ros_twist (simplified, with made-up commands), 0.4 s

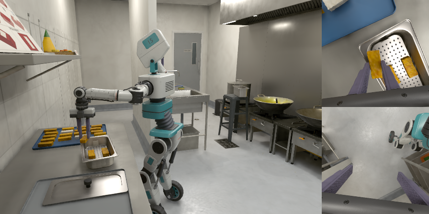R 233 -451 423, 0 0 -100, 0 100 0, 128. L 180 686 102, 1 0 -100, -89 -45 -1, 32. Base. Camera -719 1566 555, 41 -88 -23, -91 -42 -1

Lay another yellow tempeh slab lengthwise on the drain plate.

right_twist: {linear: {x: 0.000, y: 0.000, z: 0.000}, angular: {x: 0.00, y: 0.00, z: 0.00}}
right_gripper: {position: 0.128}
left_twist: {linear: {x: -0.209, y: 0.033, z: -0.002}, angular: {x: 0.00, y: 0.00, z: 0.66}}
left_gripper: {position: 0.030}
cmd_vel: {linear: {x: 0.000, y: 0.000}, angular: {z: 0.000}}
